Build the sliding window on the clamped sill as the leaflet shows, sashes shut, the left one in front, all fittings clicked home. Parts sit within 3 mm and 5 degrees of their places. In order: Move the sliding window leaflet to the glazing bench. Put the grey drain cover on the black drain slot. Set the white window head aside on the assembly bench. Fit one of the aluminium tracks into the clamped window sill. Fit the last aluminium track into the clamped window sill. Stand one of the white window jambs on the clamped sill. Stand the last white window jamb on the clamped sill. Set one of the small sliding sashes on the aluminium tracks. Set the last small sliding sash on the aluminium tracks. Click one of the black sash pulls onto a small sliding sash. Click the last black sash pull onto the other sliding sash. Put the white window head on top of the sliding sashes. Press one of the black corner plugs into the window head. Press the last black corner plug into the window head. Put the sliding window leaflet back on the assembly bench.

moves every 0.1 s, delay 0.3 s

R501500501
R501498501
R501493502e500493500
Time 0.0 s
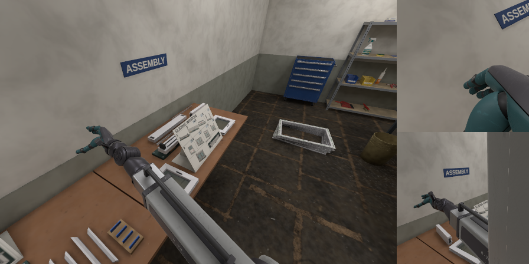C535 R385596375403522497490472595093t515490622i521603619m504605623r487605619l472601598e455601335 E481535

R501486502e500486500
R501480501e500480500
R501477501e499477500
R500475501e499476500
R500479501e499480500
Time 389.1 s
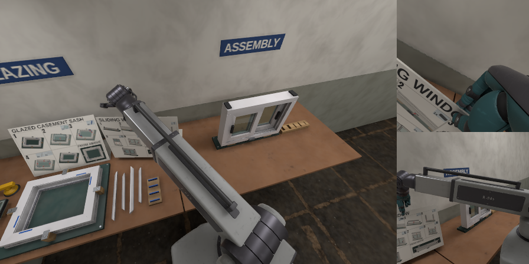C548 R420637402500600495497505600000t515540621i522552620m506551623r492529564l483531556e443590360 E485548

R521476502500497500500
R527476502500496500500
R531479501500495500500
R534482500500494500500
R535484500500493500500
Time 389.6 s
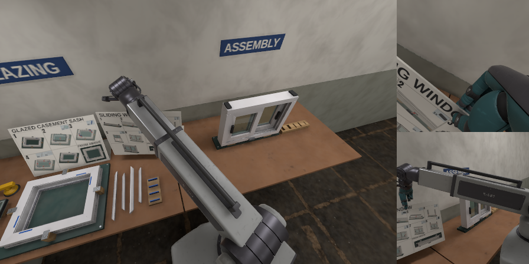C548 R427627402500600495493505600000t515540621i522552620m506551623r492529564l483531556e448583360 E485548

R535487499499492500500
R536488499499491500500
R536488498500491500500
R536489496500491500500
R534490494500491499500t505538476i497482491m497477485
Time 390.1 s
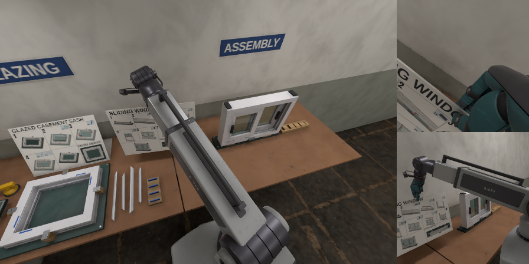C548 R445619401500600495479505598000t515540621i522552620m506551623r492529564l483531556e467576359 E485548

R530490494500492499500
R523493495500494500500
R516495496499496500500
R509497498499498500500
hold
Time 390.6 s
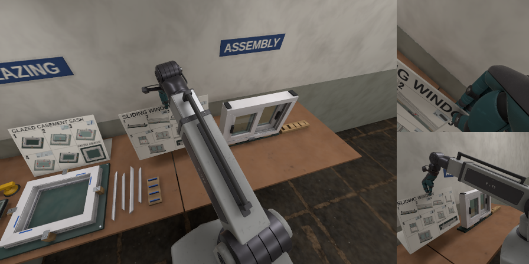C548 R463613398501600495464505593000t515540621i522552620m506551623r492529564l483531556e486572357 E485548

hold
hold
hold
hold
B494500500
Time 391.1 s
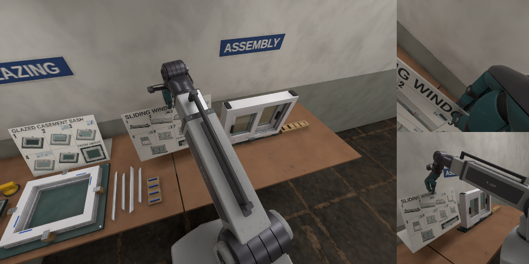C548 R466613397501600495461505592000t515540621i522552620m506551623r492529564l483531556e490571356 E485548

B483500500
B471499500
B460499500
B452499500
B445499500
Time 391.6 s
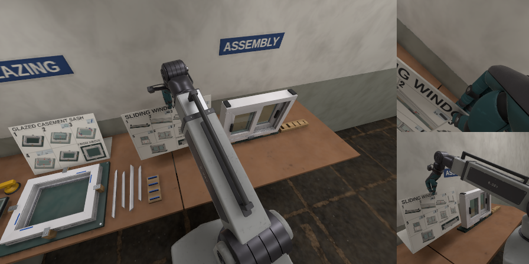C548 R465614391501600494462506592000t515540621i522552620m506551623r492529564l483531556e488572350 E485548

B440499500
B437498500
B437498500
B440499500
B444499500
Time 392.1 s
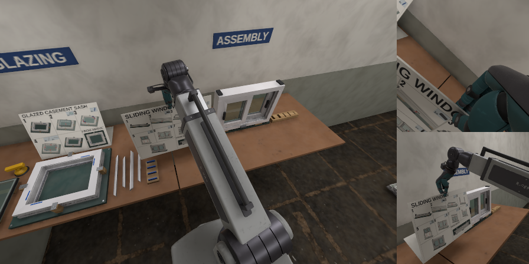C548 R468614391501600495463505593000t515540621i522552620m506551623r492529564l483531556e491573352 E485548

R500500502 B451499500
B461499500
B472499500
B484499500
B494498500
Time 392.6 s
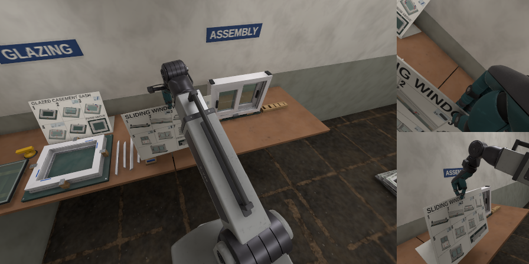C548 R468613392501600495461505592000t515540621i522552620m506551623r492529564l483531556e491572353 E485548

Ri496483492 B500491500
B501480500
B501468500
Rt504538476i495486493 B502458500
Ri495487494m497477484 B502450501
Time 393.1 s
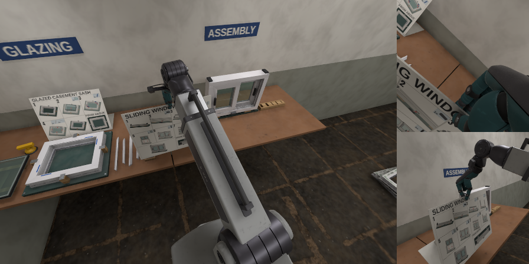C548 R468615394502600495462505593000t515540621i524552620m506551623r492529564l483531556e492574352 E485548

B502443501
Ri494489495 B502438500
B502436500
Ri495487494 B502437500
Rt505537477i496481491 B502440500
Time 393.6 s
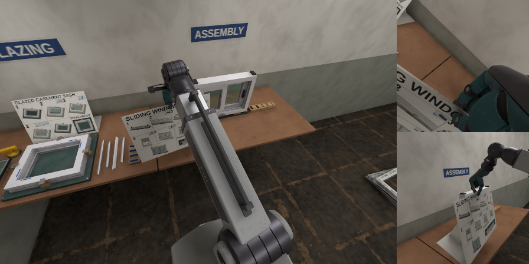C548 R470614393501600495461505592000t515539621i527551620m506551623r492529564l483531556e491572350 E485548

B501445500
Ri493485494 B501453500
B501461500
B501472500
Ri495485493 B500484500
